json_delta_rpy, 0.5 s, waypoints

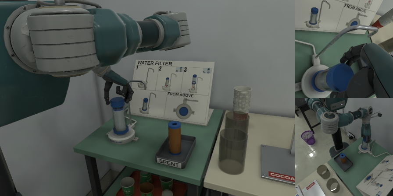R 410 138 173, -10 5 -99, 90 -43 -11, 63, tips 16 6 125, 24 84 126, 7 84 125, -10 42 57, -22 41 51. Camera -128 -504 499, 70 62 -37, 64 -76 -7

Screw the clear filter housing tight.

{"arm": {"position": {"x": -0.6, "y": 0.6, "z": -0.2}, "rotation": {"roll": 0.4, "pitch": 0.0, "yaw": 66.3}, "grip": 0.68, "thumb": {"thumb_x": -0.5, "thumb_y": -0.3, "thumb_z": 0.0}, "index": {"index_x": -0.5, "index_y": 2.9, "index_z": -0.1}, "middle": {"middle_x": 0.0, "middle_y": 2.5, "middle_z": 0.0}, "ring": {"ring_x": 0.0, "ring_y": -1.4, "ring_z": 6.1}, "little": {"little_x": 0.4, "little_y": -0.6, "little_z": 6.7}}}
